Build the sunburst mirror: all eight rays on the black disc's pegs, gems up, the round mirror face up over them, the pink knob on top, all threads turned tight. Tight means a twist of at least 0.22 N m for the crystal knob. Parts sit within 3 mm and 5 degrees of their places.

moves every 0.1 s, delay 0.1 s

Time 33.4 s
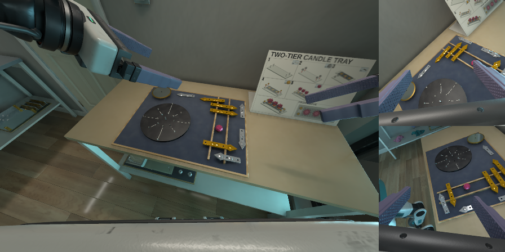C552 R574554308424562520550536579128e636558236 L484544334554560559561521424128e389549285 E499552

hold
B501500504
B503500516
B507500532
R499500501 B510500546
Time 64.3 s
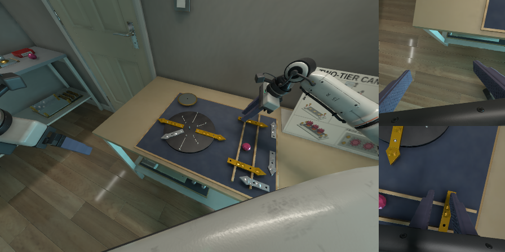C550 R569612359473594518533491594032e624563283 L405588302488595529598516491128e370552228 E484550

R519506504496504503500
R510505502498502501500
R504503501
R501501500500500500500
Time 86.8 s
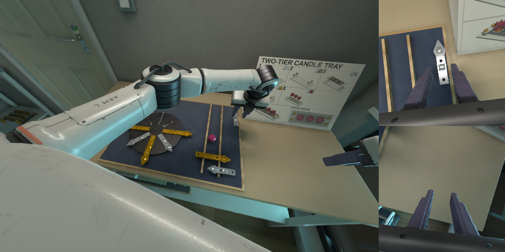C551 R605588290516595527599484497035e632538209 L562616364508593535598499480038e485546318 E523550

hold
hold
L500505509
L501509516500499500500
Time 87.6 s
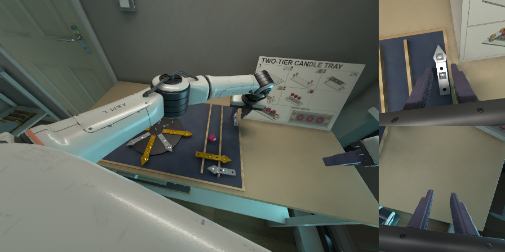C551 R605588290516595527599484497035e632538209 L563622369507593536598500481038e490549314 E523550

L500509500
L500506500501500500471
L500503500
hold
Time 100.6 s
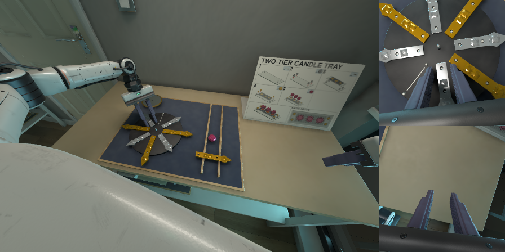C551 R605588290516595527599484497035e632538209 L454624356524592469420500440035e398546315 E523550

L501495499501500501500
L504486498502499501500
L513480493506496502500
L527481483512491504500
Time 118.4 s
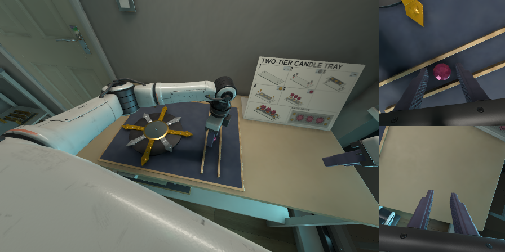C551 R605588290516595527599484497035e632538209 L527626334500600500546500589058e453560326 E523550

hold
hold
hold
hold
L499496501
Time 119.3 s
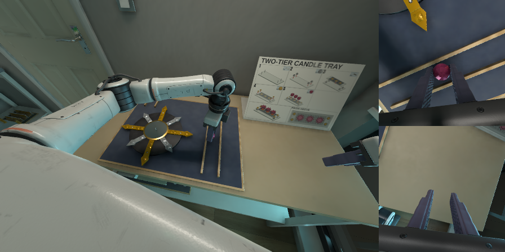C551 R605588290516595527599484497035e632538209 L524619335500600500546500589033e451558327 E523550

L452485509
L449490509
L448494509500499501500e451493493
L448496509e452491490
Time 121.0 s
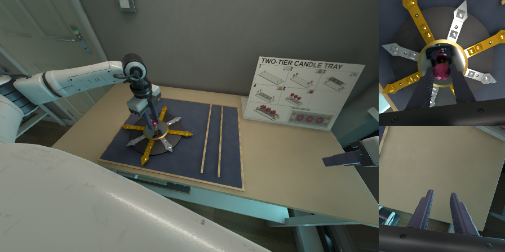C551 R605588290516595527599484497035e632538209 L461614346500600500544500590033e394549311 E523550

L501507502
L501508501
L501507500
L501506500
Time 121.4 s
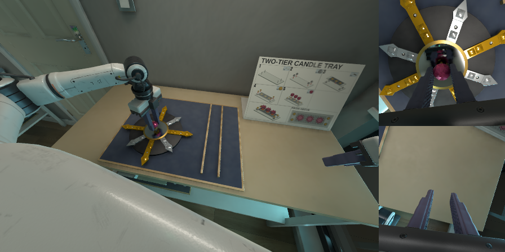C551 R605588290516595527599484497035e632538209 L461617346500600500544500590033e394550311 E523550

L500504500
L500503500
L500502500
hold
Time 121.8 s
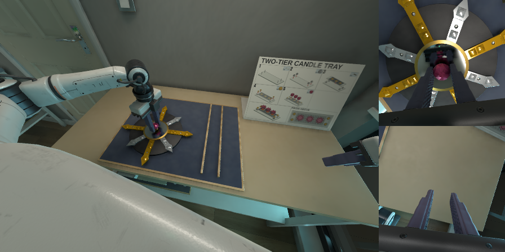C551 R605588290516595527599484497035e632538209 L461619346500600500544500590033e394550311 E523550

L500500500
hold
hold
L500500500500522500500
L500500500500544500500
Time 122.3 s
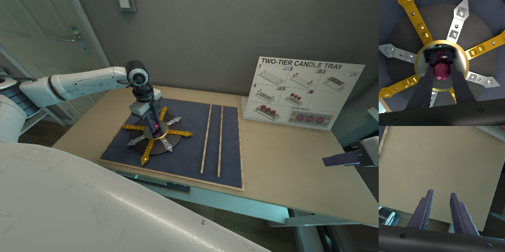C551 R605588290516595527599484497035e632538209 L461619346500600500548500588033e394551311 E523550

L500500500500551500500
L500500500500551500500e500495501
L500500501500551500500
L501500501500551500500
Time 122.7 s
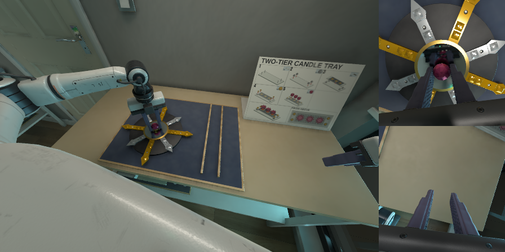C551 R605588290516595527599484497035e632538209 L461619346500600500593500538033e394550311 E523550

L501500501500551500500
L501500501501551500500
L501500501501551500500
L502500501500551500500
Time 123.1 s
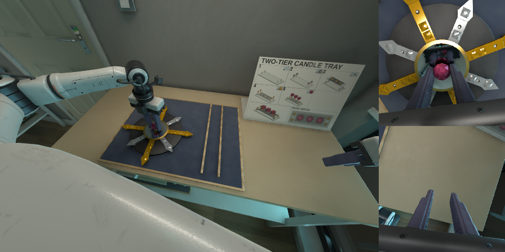C551 R605588290516595527599484497035e632538209 L461619346500600500588500453033e394549311 E523550

L502500501500552500500
L502500501501552500500
L503500500501551499500e501496501
L503500500500551499500
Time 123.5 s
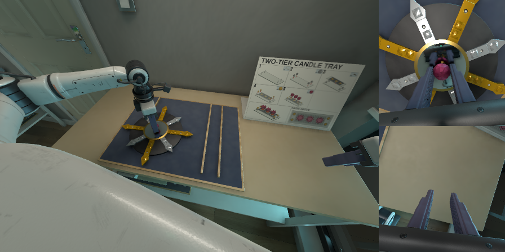C551 R605588290516595527599484497035e632538209 L460619346499600500529500404033e394549312 E523550

L503500500500552499500
L501500500500551500500
L501500500500551500500
L501500499500552500500
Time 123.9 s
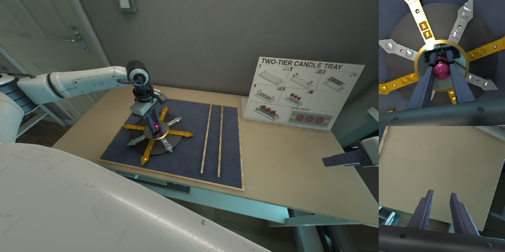C551 R605588290516595527599484497035e632538209 L461619346500600500453500412033e395548312 E523550

L501500499500551500500
L501500499500551500500
L500500499500552500500e499496500
L500500498499551500500
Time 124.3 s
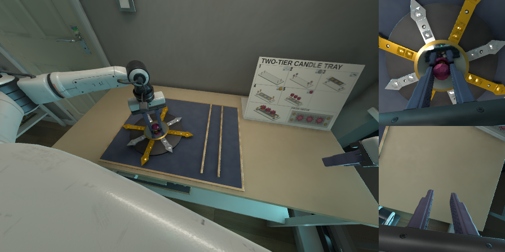C551 R605588290516595527599484497035e632538209 L461619346500600500407500462033e395548312 E523550

L500500498499551500500
L500500498500551500500
L499500498500551500500
L499500498499548500500
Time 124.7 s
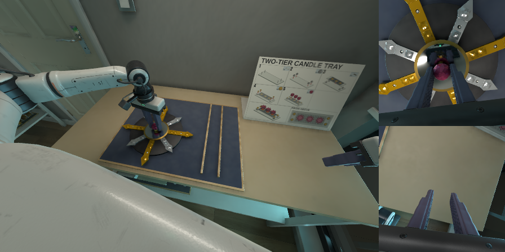C551 R605588290516595527599484497035e632538209 L461619346500600501412500548033e394547312 E523550

L499500498499530501500
hold
L498500499
hold
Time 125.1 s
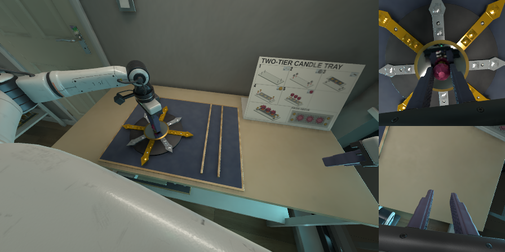C551 R605588290516595527599484497035e632538209 L461619346500600500435500576033e394547312 E523550

L498500499500500500513
hold
hold
L498500499499499501500
hold
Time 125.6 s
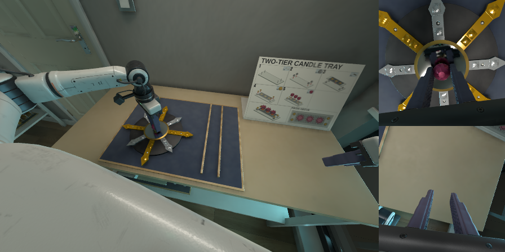C551 R605588290516595527599484497035e632538209 L461619346501600500436500576040e394547312 E523550

L500500500
L500500500500496500500
L500500500500477500500
L500500500500458500500
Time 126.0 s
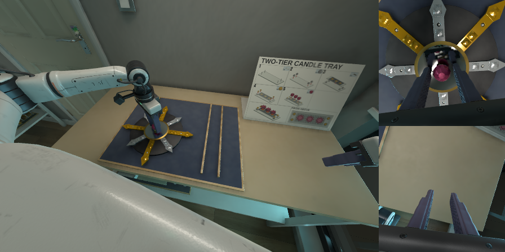C551 R605588290516595527599484497035e632538209 L461619346500600500433500575046e394547312 E523550

L500500500500449500500e500499500
L500500500500448500500
L500500500500448500500
L500500500500447500500
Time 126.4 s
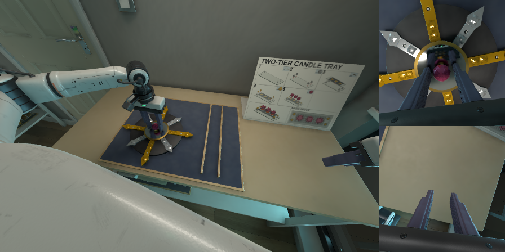C551 R605588290516595527599484497035e632538209 L461620346500600500401500512046e394547312 E523550

L500500500500447500500
L500500500500448500500
L500500500500448500500e499497500
L500501500500447500500
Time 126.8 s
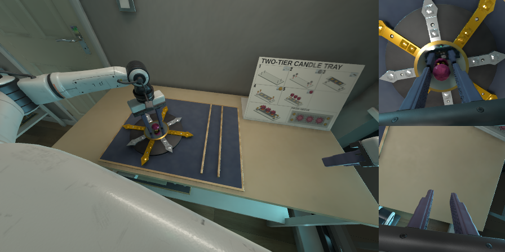C551 R605588290516595527599484497035e632538209 L461620346500600500417500445046e394548312 E523550

L500500500500447500500
L500500500500448500500
L500500500500448500500
L500500500500447500500
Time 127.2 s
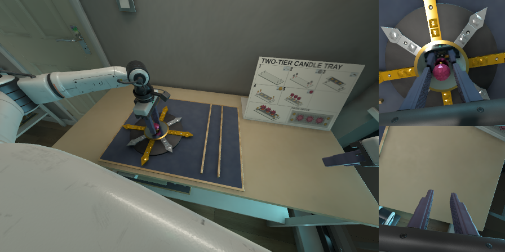C551 R605588290516595527599484497035e632538209 L461620346500600500492500400046e395548312 E523550

L500500500500447500500
L500500500501448500500
L500500500501448500500
L500500500500448500500e500500500
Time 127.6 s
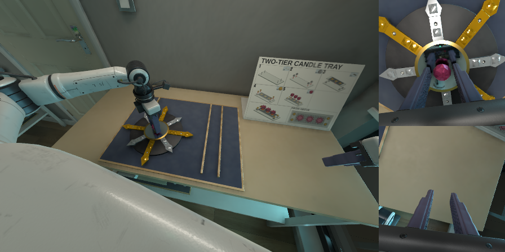C551 R605588290516595527599484497035e632538209 L461620346500600500559500419046e395549312 E523550

L500500500500447500500
L500500500500447500500
L500500500500448500500
L500500500500448500500
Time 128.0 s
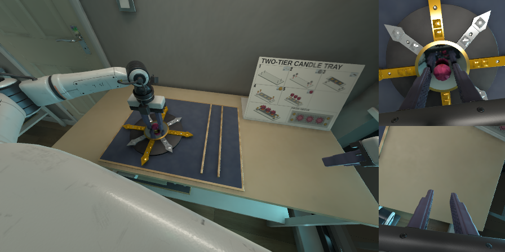C551 R605588290516595527599484497035e632538209 L461620346500600500600500497046e394550312 E523550

L500500500500448500500e501499501
L500500500500447500500
L500500500500447500500
L500500500500448500500
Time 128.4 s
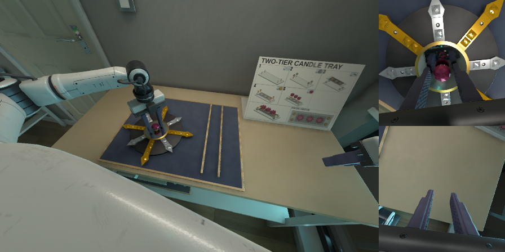C551 R605588290516595527599484497035e632538209 L461619346500600500578500562046e395550312 E523550

L500500500500448500500
L500500500500451500500
L500500500500470500500
L500500500500490500500
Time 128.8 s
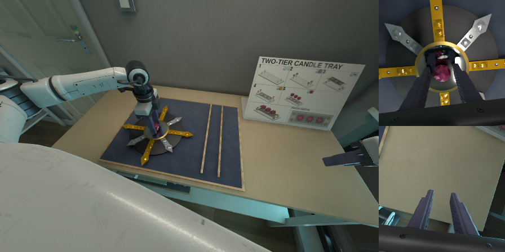C551 R605588290516595527599484497035e632538209 L461619346500600500510500600046e394551311 E523550

hold
L500500500500500500474
hold
hold
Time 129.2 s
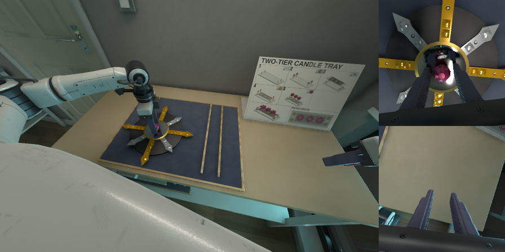C551 R605588290516595527599484497035e632538209 L461619346500600500491500600046e394551311 E523550

hold
L500500500500504500500
L500500500500523500500
L500500500500543500500e500495501
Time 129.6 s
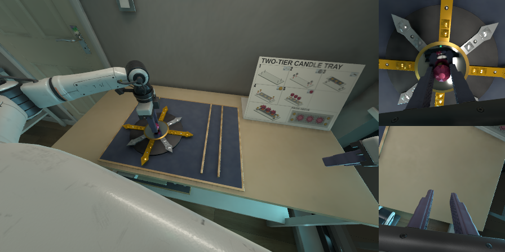C551 R605588290516595527599484497035e632538209 L461619346500600500499500600033e394551311 E523550

L500500500500551500500
L500500500500552500500
L500500499500552500500
L500500499500553500500
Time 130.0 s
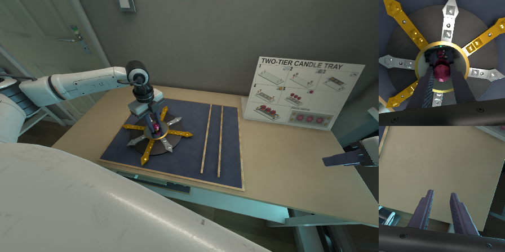C551 R605588290516595527599484497035e632538209 L461619346500600500569500573033e394550311 E523550

L500500499500553500500
L500500499500552500500
L500500499500552500500
L500500499500553500500
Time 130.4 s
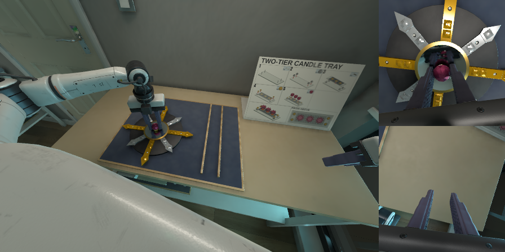C551 R605588290516595527599484497035e632538209 L461619346500600500600500501033e394550311 E523550

L499500499500553500500e500494501
L499500499500553500500
L499500499500553500500
L499500499500552500500
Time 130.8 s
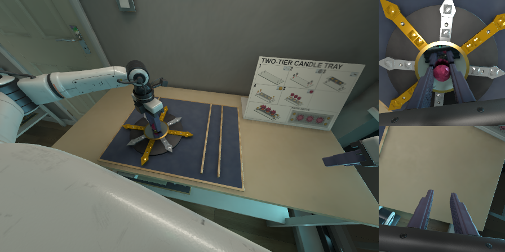C551 R605588290516595527599484497035e632538209 L461619346500600500569500428033e394548312 E523550

L499500499500552501500
L499500500500553501500
L499500500500553500500
L498500500500552500500
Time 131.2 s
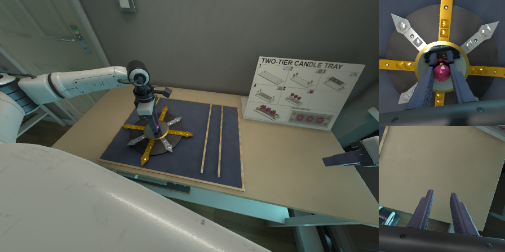C551 R605588290516595527599484497035e632538209 L461619346500600500495500400033e395548312 E523550

L498500500500552500500
L499500500501552500500
L499500500501553500500e499494500
L499500501500553500500
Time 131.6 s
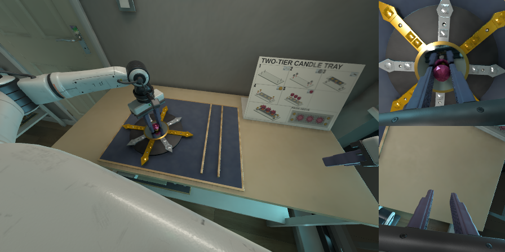C551 R605588290516595527599484497035e632538209 L461619346500600500432500427033e394548312 E523550

L499500501500552500500
L499500501500552500500
L499500501500553500500
L499500501500553500500
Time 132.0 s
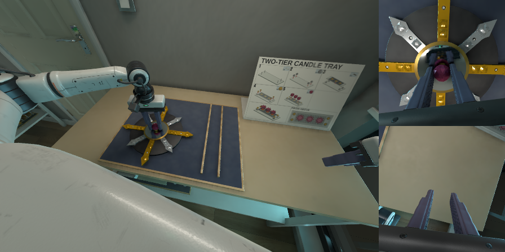C551 R605588290516595527599484497035e632538209 L461620346500600500400500498033e394547312 E523550

L500500501500552500500
L500500501500549500500
L500500501500530500500
L500500501500510500500
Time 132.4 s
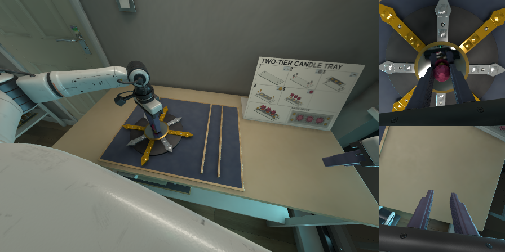C551 R605588290516595527599484497035e632538209 L461620346500600500428500570033e395547312 E523550

hold
hold
L500500500500500499513
hold
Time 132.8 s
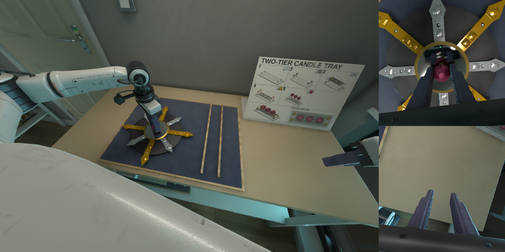C551 R605588290516595527599484497035e632538209 L461620346500600500435500576033e395547312 E523550

L500500500500499500500
hold
L500500500500496500500
L500500500500478500500
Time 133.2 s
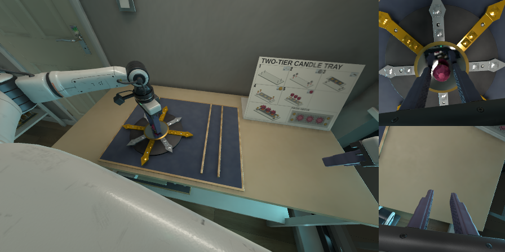C551 R605588290516595527599484497035e632538209 L461620346500600500434500575046e394547312 E523550

L500500500500458500500
L501500500500449500500e499498500
L501500500500448500500
L500500500500448500500
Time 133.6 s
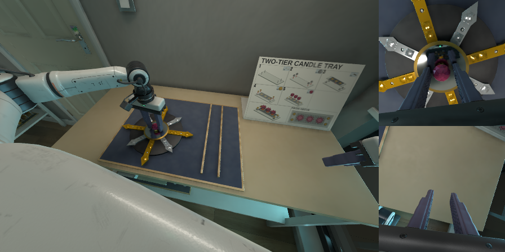C551 R605588290516595527599484497035e632538209 L461620346500600500402500522046e394547312 E523550

L500500500500447499500
L500500500500447499500
L500500500500448500500
L500501500500448500500
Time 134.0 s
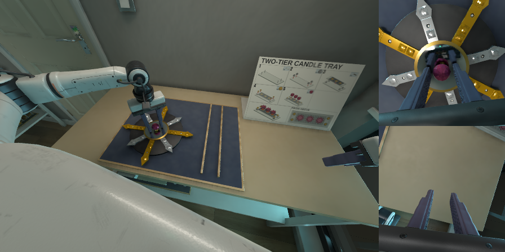C551 R605588290516595527599484497035e632538209 L461620346500600500417500445046e394548312 E523550

L500500500500447500500
L500499500500447500500e501498501
L500500500500448500500
L500500500500448499500
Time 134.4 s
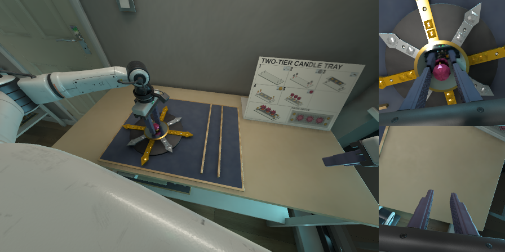C551 R605588290516595527599484497035e632538209 L461620346499600500482500402046e395548312 E523550

L500501500500447499500
L500500500500447500500
L500500500500448500500
L500500500500448500500
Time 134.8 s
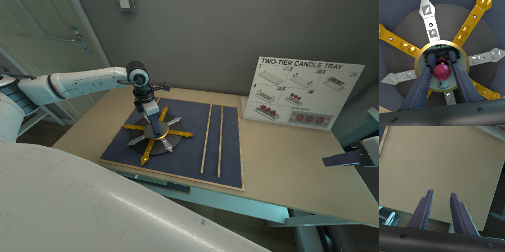C551 R605588290516595527599484497035e632538209 L461620346500600500559500419046e394549312 E523550

L500500500500448500500
L500500500500448500500e500500500
L500500500500447500500
L500500500500447500500
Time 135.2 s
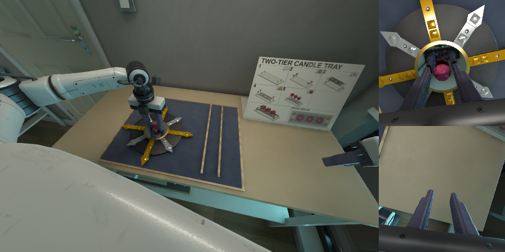C551 R605588290516595527599484497035e632538209 L461620346500600500597500476046e394550311 E523550

L500500500500448500500
L500500500500448500500
L500500500500447500500e501499501
L500500500500447500500
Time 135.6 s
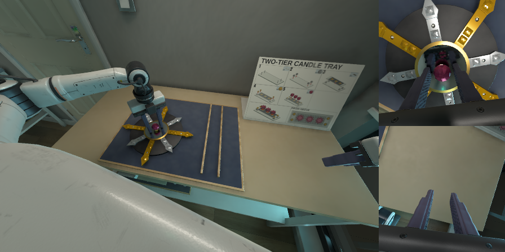C551 R605588290516595527599484497035e632538209 L461620346500600500578500562046e394551311 E523550

L500500500500448500500
L500500499500448500500
L500500500500451500500
L500500500500470500500
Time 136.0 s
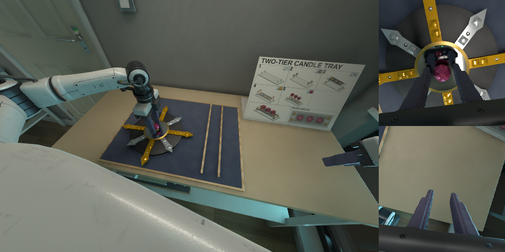C551 R605588290516595527599484497035e632538209 L461620346500600500519500598046e394551311 E523550

L500500500500490500500
hold
L500500500499500500474
hold
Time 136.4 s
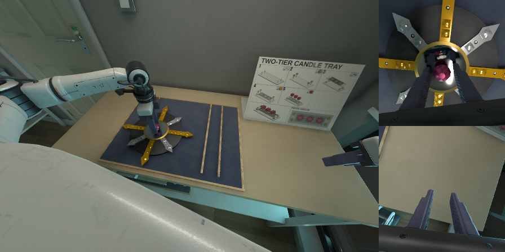C551 R605588290516595527599484497035e632538209 L461620346500600500492500600046e394551311 E523550

hold
hold
hold
hold
L500500500500504500500
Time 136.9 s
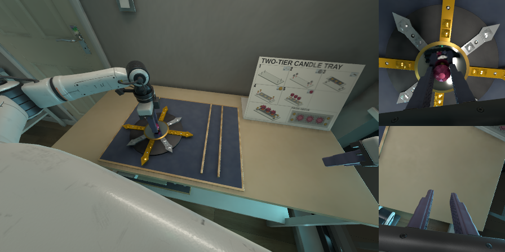C551 R605588290516595527599484497035e632538209 L461620346500600500492500600033e395551311 E523550

L500500500500523500500
L500500500500542500500
L500500500500551500500e498494500
L500500500500553500500
